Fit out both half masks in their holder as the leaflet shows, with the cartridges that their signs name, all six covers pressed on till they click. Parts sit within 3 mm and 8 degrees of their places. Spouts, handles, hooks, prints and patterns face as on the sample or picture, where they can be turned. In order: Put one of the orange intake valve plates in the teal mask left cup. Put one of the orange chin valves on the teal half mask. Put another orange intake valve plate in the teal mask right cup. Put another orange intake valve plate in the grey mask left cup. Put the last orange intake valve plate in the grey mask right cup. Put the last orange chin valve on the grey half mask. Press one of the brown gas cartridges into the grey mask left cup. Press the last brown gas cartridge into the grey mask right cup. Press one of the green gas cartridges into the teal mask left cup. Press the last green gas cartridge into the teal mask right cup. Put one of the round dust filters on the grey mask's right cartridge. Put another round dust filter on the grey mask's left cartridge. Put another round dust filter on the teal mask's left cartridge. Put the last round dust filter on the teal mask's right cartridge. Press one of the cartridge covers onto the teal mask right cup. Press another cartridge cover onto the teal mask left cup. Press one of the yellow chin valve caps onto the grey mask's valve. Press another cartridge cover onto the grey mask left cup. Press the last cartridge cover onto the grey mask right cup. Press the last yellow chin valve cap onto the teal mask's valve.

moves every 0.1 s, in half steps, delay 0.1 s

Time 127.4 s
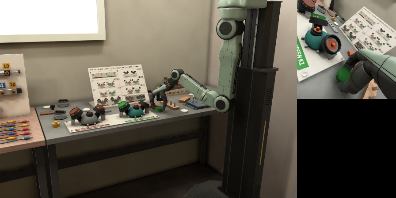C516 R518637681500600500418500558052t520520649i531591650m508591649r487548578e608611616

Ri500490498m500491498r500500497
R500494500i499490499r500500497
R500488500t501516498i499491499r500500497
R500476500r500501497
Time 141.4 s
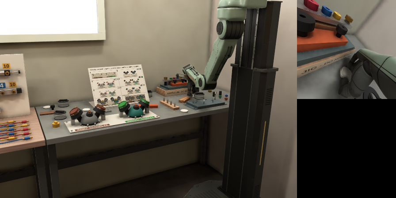C516 R591645784500600501558499581022t523527628i523583630m508553581r486550571e595593672

R500504500i500499500m500500501r500500501
R500500500m500500502r500500502
R499496498t500499500m500499503r500499503
R499490498i500499500m500499503r500499503
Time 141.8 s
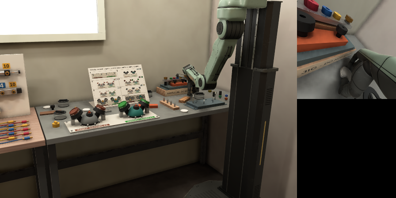C516 R591644784500600501558499581022t523528629i523584630m508553581r486550572e595593672

R500480500m500500504r500499503
R500472500m500500503
R500470500m500500503r500500502
R500472500r500500502
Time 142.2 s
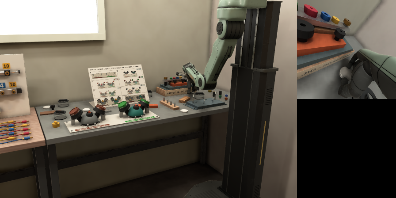C516 R591641784500600500558500581022t523527629i523583630m508552585r486549575e595593672

R501480502
R500488500m500500501
R500494500r500500501
hold
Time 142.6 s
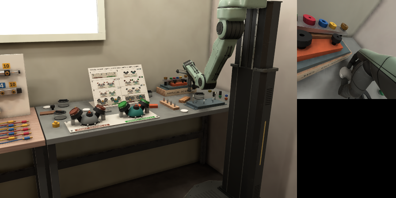C516 R591636784500600500558500581022t523526629i523583630m508552587r486549577e595593673

hold
hold
R492490494
R483482483
R467476467
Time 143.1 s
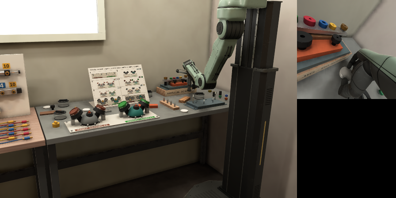C516 R590635783500600500558500581022t523526629i523583630m508552587r486549578e595593673

R454474455498498501500
R439472444498494501500m500500501
R429470434498490501500
R427472429497488503500
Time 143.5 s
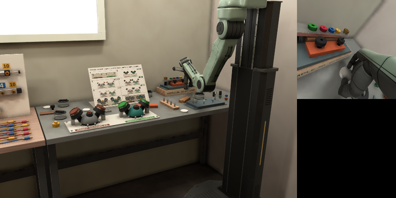C516 R581629774499600500556500583022t523526629i523583630m508552588r486549578e592596667

R425476427497484505500
R424478428495480507500
R424480428495476507500
R427482429495474510500
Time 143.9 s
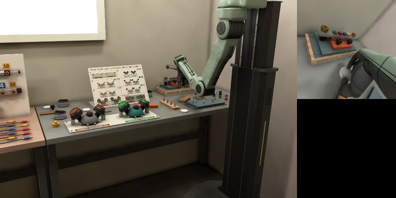C516 R566624760497600499548502588022t523526629i523583630m508552588r486549578e589600658

R428482430496472511500
R428484430498472510500
R425486430498472510500
R425488430496472511500
